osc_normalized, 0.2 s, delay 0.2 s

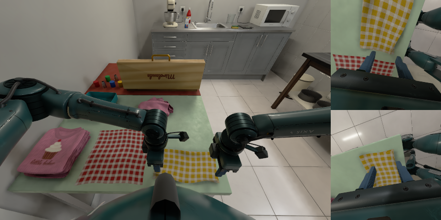R 315 -186 884, 0 0 -100, -100 7 0, 55. L 331 26 884, 0 0 -100, -100 7 0, 55. Base. Head 0 43. Camera 112 0 1345, 73 0 -68, 0 -100 0

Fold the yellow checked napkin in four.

[0.036, -0.021, -0.006, 0.000, 0.004, 0.231, 0.06, 0.046, 0.089, 0.029, 0.001, 0.000, 0.145, 0.06, 0.000, 0.000, 0.000, 0.000, 0.000]
